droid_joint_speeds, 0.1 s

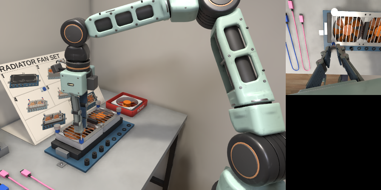R joints 34 36 65 97 -35 70 -168, 508 98 137, 0 0 -100, 45 -89 0, 19. Torso joints 235. Base. Camera 54 441 505, 51 -75 -42, -80 -59 9

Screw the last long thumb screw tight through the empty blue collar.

[-0.03, 0.04, -0.04, 0.05, -0.05, -0.08, 0.04, 0.92, 0.000, 0.000, 0.000, 0.00]
